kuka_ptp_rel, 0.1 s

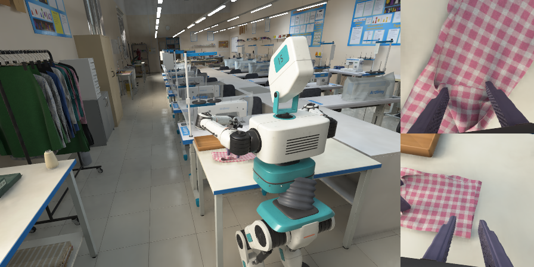R joints 90 34 -97 138 -128 97 110, 406 -115 86, 56 -5 -83, -9 -100 0, 43. L joints 95 17 -108 80 -79 75 -1, 497 58 16, -5 -3 -100, -87 -48 6, 70. Torso joints 276. Base. Camera -758 658 743, 89 -26 -37, -30 -95 -5

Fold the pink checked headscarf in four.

L: PTP_REL {A1 -0.02, A2 -0.14, A3 -0.08, A4 0.44, A5 -0.15, A6 -0.11, A7 0.58}
L: GRIP(79.9)
